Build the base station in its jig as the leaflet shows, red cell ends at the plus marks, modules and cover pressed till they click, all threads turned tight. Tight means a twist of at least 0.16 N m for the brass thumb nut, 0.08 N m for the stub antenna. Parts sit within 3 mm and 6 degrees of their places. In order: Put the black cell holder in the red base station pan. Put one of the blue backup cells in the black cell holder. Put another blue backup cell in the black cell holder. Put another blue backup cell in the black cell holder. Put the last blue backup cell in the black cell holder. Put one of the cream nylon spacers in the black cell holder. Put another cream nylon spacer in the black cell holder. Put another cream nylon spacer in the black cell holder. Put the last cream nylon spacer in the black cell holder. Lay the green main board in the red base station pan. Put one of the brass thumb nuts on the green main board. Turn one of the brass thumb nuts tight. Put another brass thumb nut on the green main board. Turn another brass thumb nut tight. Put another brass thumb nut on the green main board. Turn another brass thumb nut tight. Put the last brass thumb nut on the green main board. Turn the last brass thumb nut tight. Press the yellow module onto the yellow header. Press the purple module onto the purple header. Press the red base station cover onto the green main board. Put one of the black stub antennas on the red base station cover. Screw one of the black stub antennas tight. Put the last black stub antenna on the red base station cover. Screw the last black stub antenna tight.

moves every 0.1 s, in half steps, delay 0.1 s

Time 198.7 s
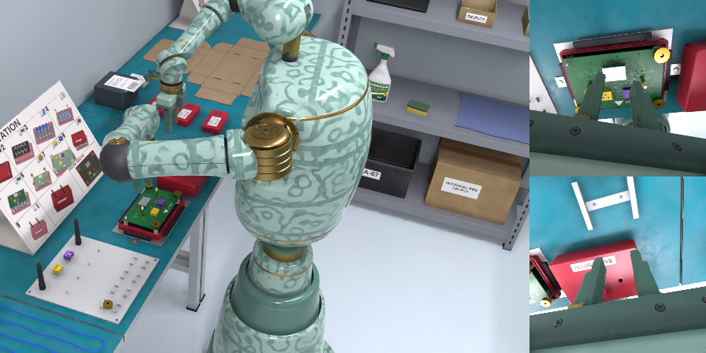C538 R453776661500600502530498595032e496686706 L441784588500600500545500590032e442707516

L495508408498396499500
L495508408500398500500
L494508409500400500500
L494508409498398499500
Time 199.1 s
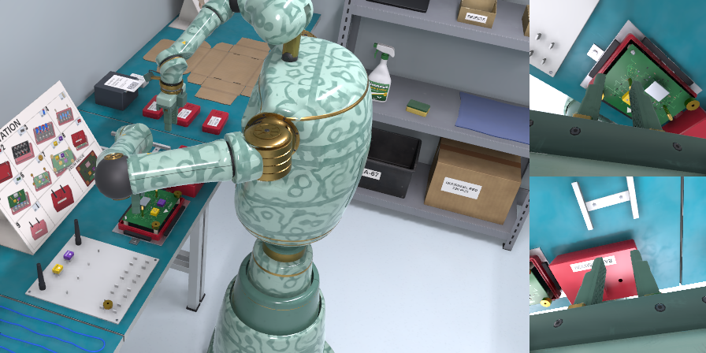C538 R453776661500600502530498595032e496686706 L440785568499600500467500594032e446704497

L494508409498398499500
L494508409500398500500
L494508409500400500500
L494508409498398499500
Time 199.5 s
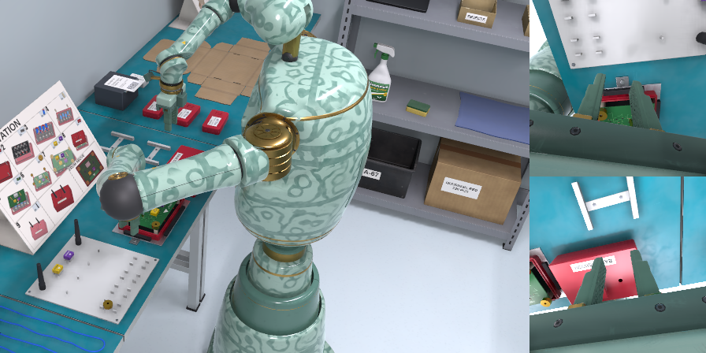C538 R453776661500600502530498595032e496686706 L439787550499600500414500552032e452702484

L494508409500398500500
L492508408500398500500
L494508409500398500500e550490445
L494510412500402500500
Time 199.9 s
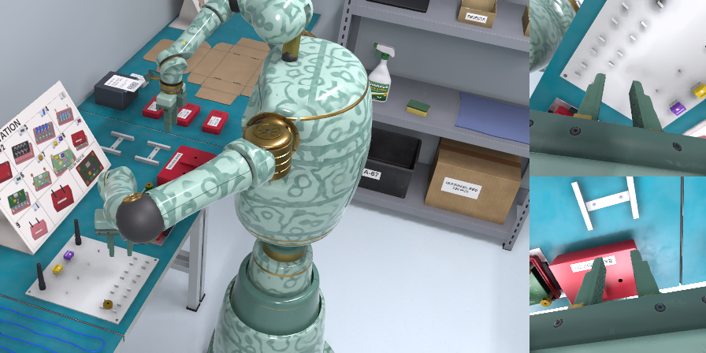C538 R453776661500600502530498595032e496686706 L437789530500600500403500476032e463701469

L493510414500404500500
L495514422500414500500
L495520432500422500500
L496526450500446500500
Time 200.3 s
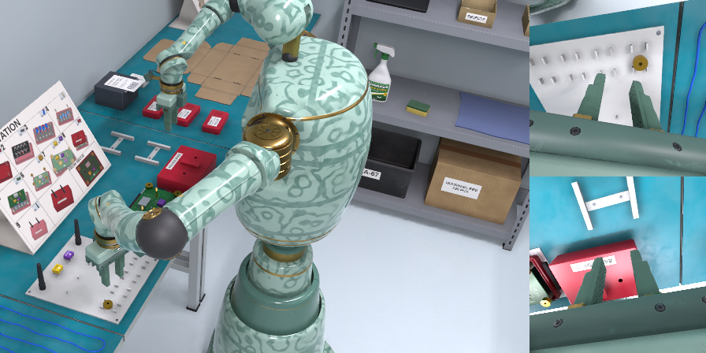C538 R453776661499600502530498595032e496686706 L436792509500600500450500414032e475701459

L499526470500468500500
L498518489500486500500
L500510497
hold
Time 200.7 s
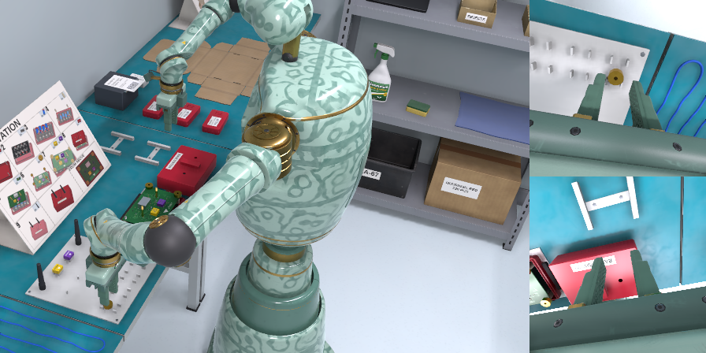C538 R453776661500600502530498595032e496686706 L435797503500600500470500405032e476702458

hold
hold
L502514501500498500500
L503530502
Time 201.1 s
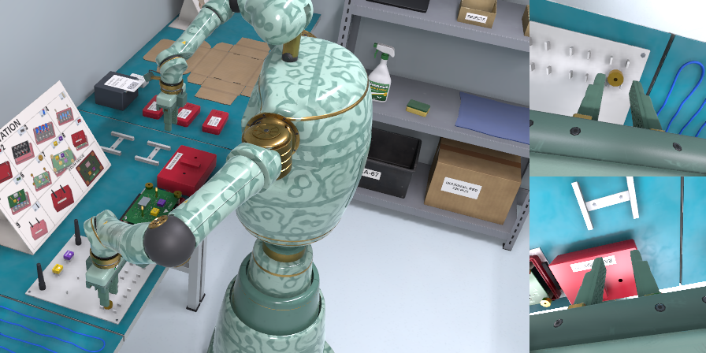C538 R453776661499600502530498595032e496686706 L435799503500600500471500404032e476703458

L502534501
L500528500
L502516501500498500500
hold
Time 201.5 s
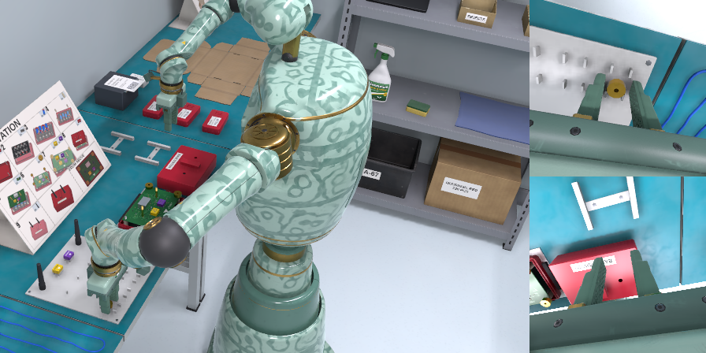C538 R453776661500600502530498595032e496686706 L435805504500600500471500404032e474705460

hold
hold
L500498500500500500479
hold
hold
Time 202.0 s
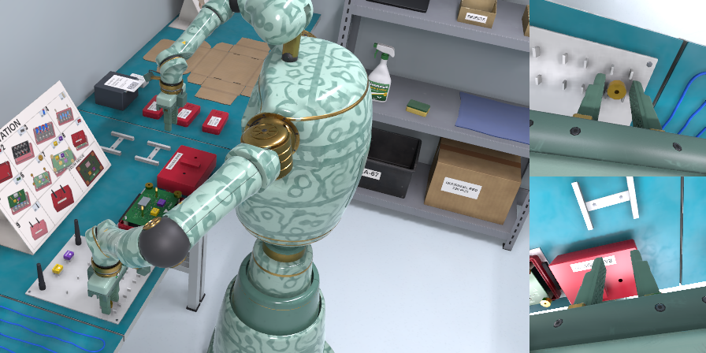C538 R453776661500600502530498595032e496686706 L435805504500600500472500404022e474705460

hold
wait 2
L500482500
L500462503e505480494
L499440522500490500500
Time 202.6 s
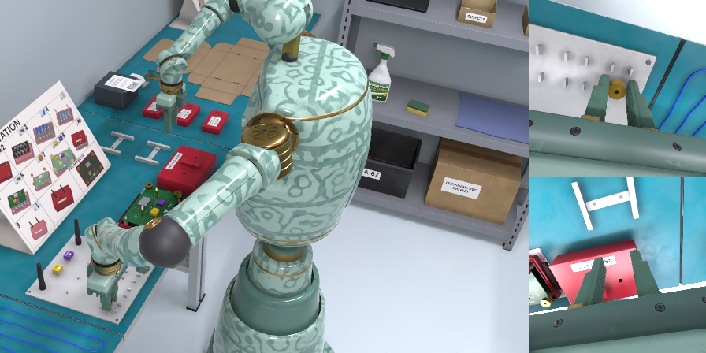C538 R453776661500600502530498595032e496686706 L435801504500600500472500404022e474703459

L500426544500480500500
L497436576498466499500
L494454604500452497500
L492476617501446498500
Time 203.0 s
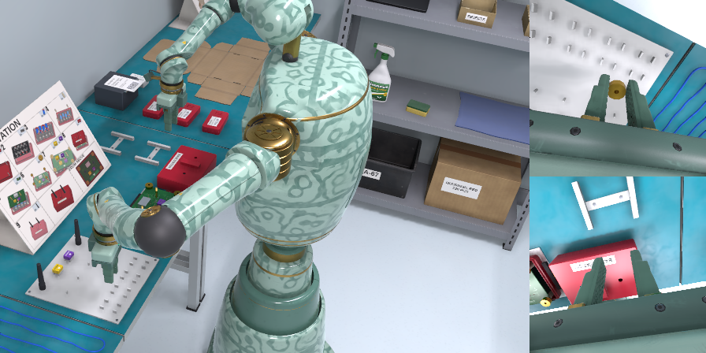C538 R453776661499600502530498595032e496686706 L434788520500600499497499400022e467699465

L492492620502446501500
L494500621502446501500e427496595
L494502621502444501500
L495504617500446500500
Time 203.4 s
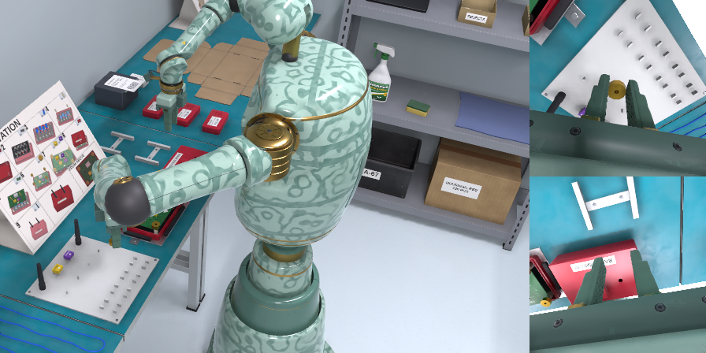C538 R453776661500600502530498595032e496686706 L432787547500600499538499408022e451699485

L495506613503448500500
L494510604503452500500
L496516588502458501500
L497520562502470501500
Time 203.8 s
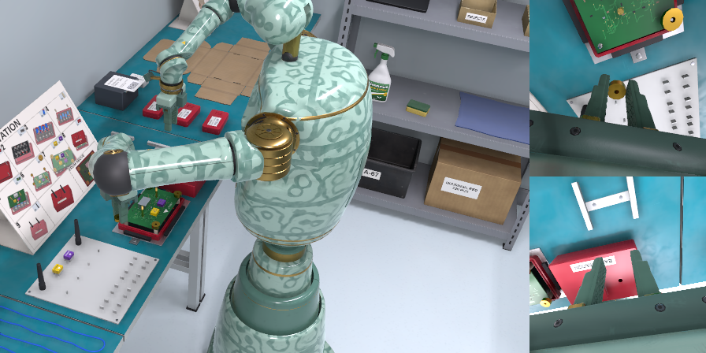C538 R453776661500600502530498595032e496686706 L431790569501600499569499428022e443701506

L498520538502482501500
L498514516502492501500
L499508504
hold
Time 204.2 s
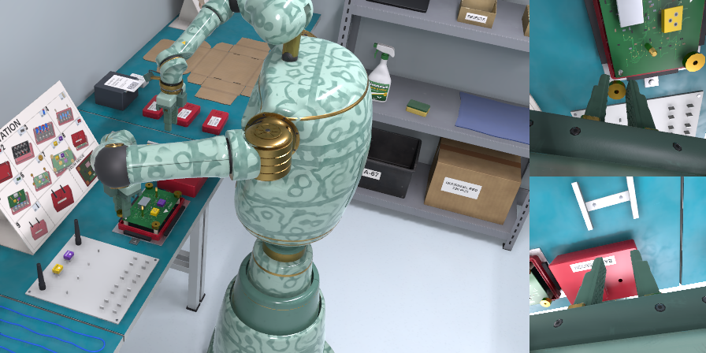C538 R453776661500600502530498595032e496686706 L431793575500600499575500433022e443704512

hold
hold
L511500508
L519504514
L517506510
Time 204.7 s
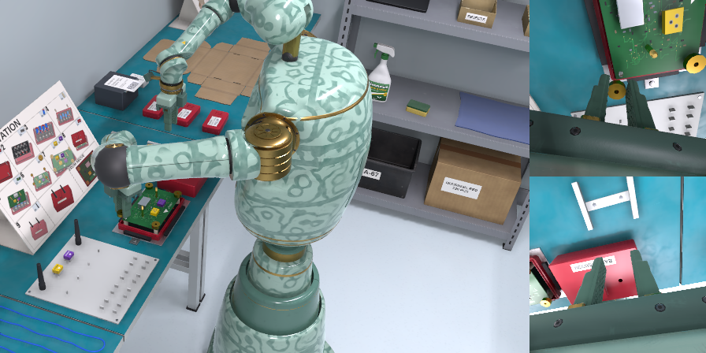C538 R453776661500600502530498595032e496686706 L432794576500600500574500433022e442704513

L508508503
L500512500
L500516500
L501510498
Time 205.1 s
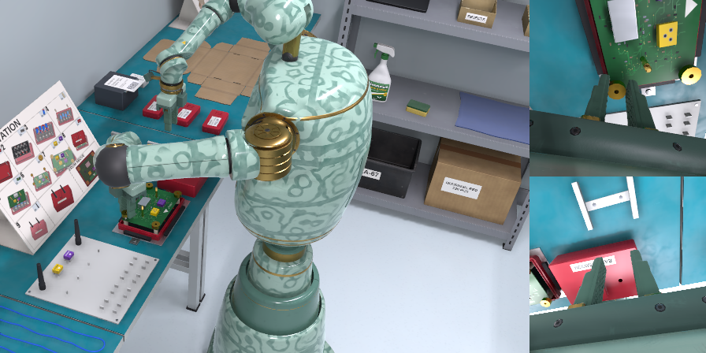C538 R453776661500600502530498595032e496686706 L433796577500600499575500433022e443706514

hold
hold
hold
L501502498500530500500
L502502497500566500500
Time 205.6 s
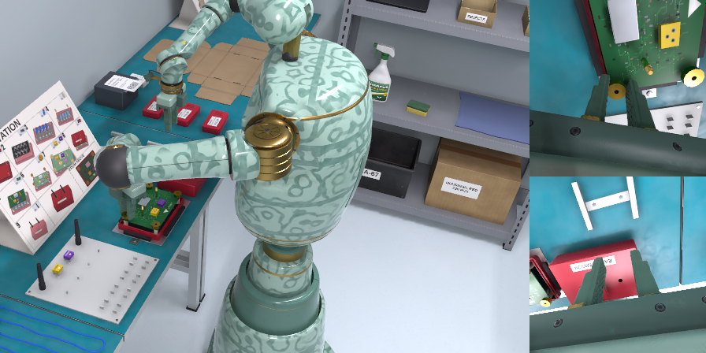C538 R453776661499600502530498595032e496686706 L433797577500600499572500431022e443706514

L504502495500592500500
L502502494500608500500
L500502493500616500500
L500502493500618500500
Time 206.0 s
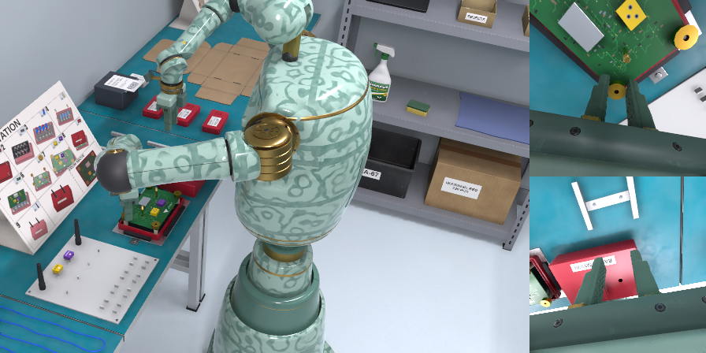C538 R453776661500600502530498595032e496686706 L434797576500600499519499402022e443708512

L497502493500620500500
L497502493500616500500
L495502494500616500500
L494502495500620500500
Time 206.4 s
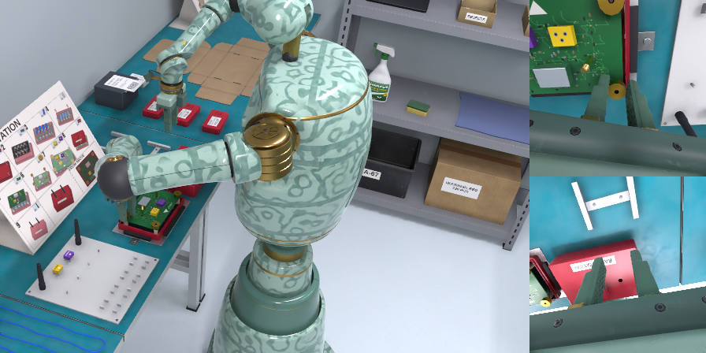C538 R453776661499600502530498595032e496686706 L434797575500600499427500432022e444711509

L494502495500618500500e502506497
L492502497500618500500e501506498
L493502500500618500500e502510497
L493502500500618500500
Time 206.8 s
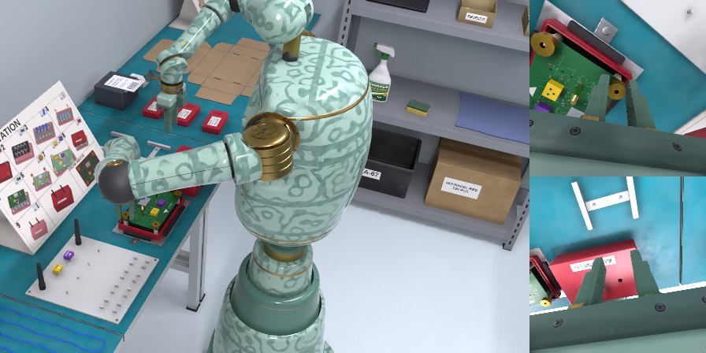C538 R453776661499600502530498595032e496686706 L432797574500600499401500515022e445713509

L494502501500618500500
L493502503500618500500
L495502504500616500500
L495502504502618501500
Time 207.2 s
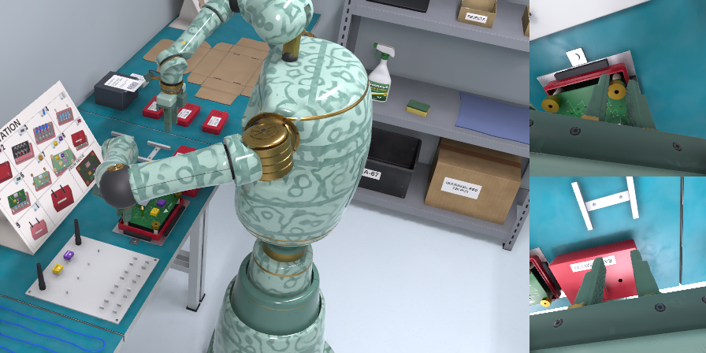C538 R453776661499600502530498595032e496686706 L431797575501600500449501586022e445715509

L498502503502620501500
L499502504500618503500e502506504
L499502504500618503500
L500502503502616501500
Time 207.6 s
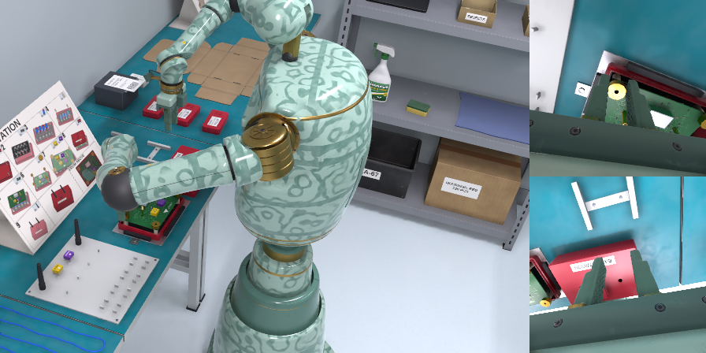C538 R453776661500600502530498595032e496686706 L431797576500600499525500597022e446717509

L502502501500602500500
L502502501500584500500
L500502500500564500500
L500502500500546500500
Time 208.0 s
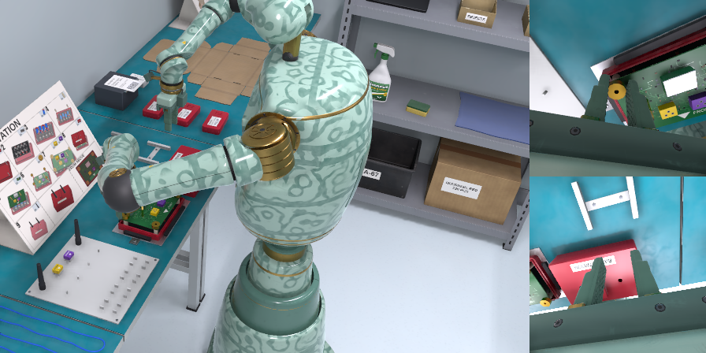C538 R453776661499600502530498595032e496686706 L432797577500600499589500546022e446719510

L498502499500524500500
hold
hold
L498502499500500500510
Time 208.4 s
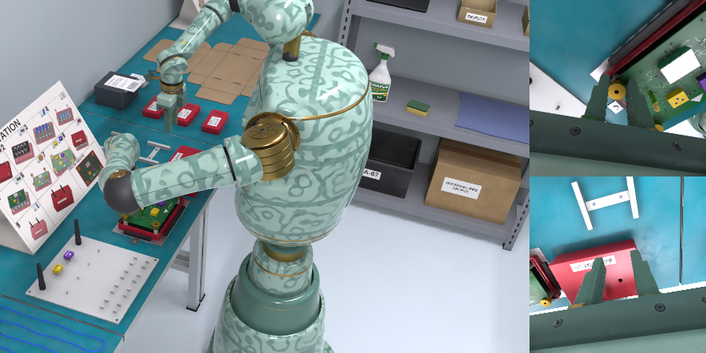C538 R453776661499600502530498595032e496686706 L432797577500600499595500532022e446719510

hold
L498502499
hold
L501498498502494501500
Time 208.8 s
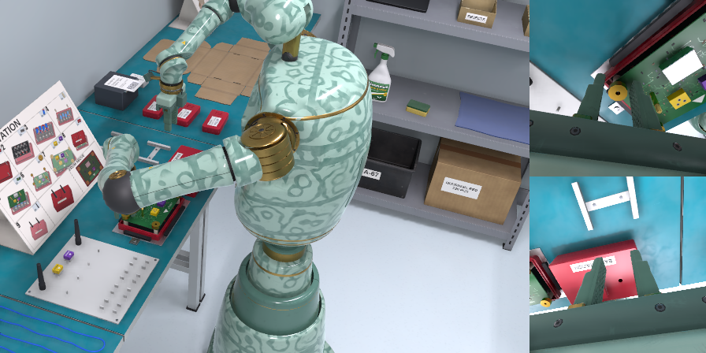C538 R453776661500600502530498595032e496686706 L432797577500600499595500532032e446719510

L500498497500468500500
L497498498500438500500
L497498498500410500500
L499500494500392500500e496488499
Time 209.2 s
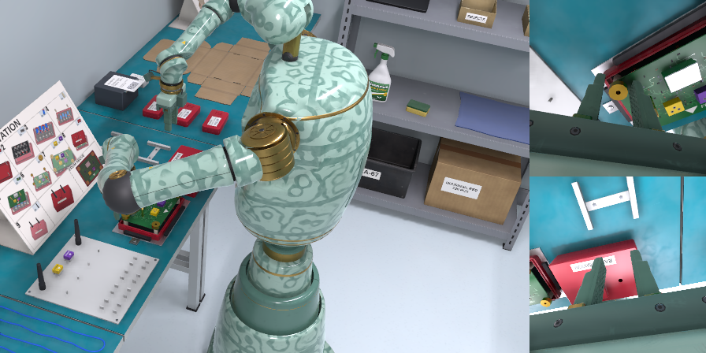C538 R453776661500600502530498595032e496686706 L431797577500600500579500562032e446718509

L502500494500386500500
L501498496500384500500
L501498496500384500500
L504498495500384500500
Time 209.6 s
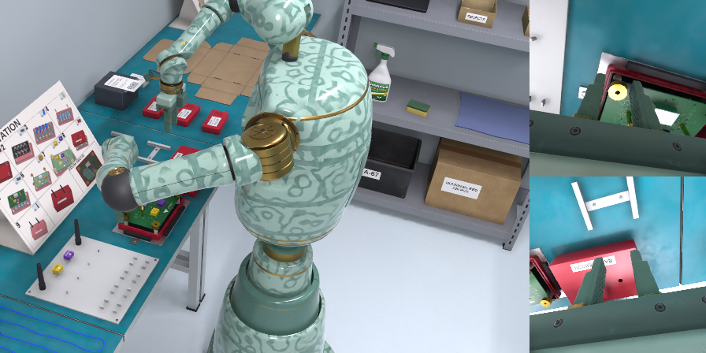C538 R453776661500600502530498595032e496686706 L431797576500600500503500600032e446716509

L505498496500384500500
L504500498498382499500
L504500498500382497500e495486504
L503498500500384500500
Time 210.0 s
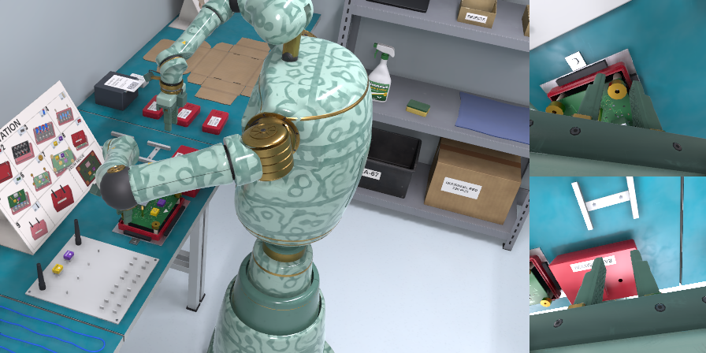C538 R453776661500600502530498595032e496686706 L432797575500600499424501565032e445714509

L503498500500384500500
L504498501500382500500
L504500501500384500500
L503498502500384500500
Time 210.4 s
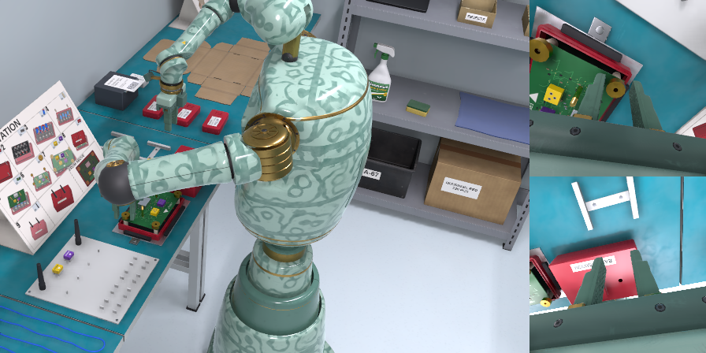C538 R453776661499600502530498595032e496686706 L432797575500600500402500481032e444712510

L503498502501382498500
L503500502501382498500
L502500501498384499500e496484509
L500498500498384499500
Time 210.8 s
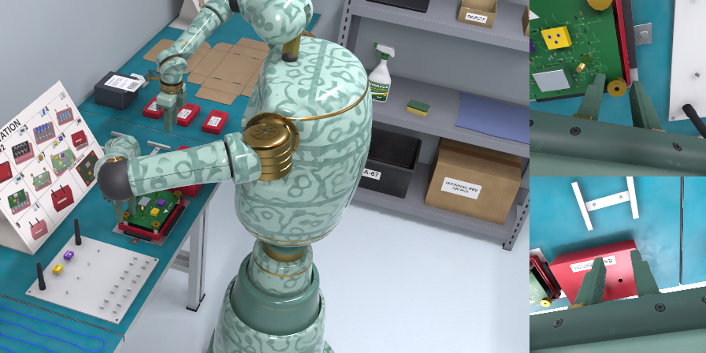C538 R453776661500600502530498595032e496686706 L433797575500600500454500411032e443709511

L499498502500384500500
L500500500500386500500
L500498500500398500500
L500498500500414500500
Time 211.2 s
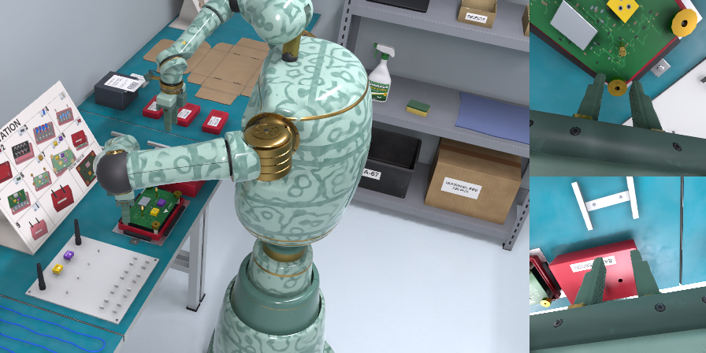C538 R453776661500600502530498595032e496686706 L432797576500600499539499408032e443707512

L500498500500436500500
L500498500500458500500
L500500500500478500500
L500500500500494500479
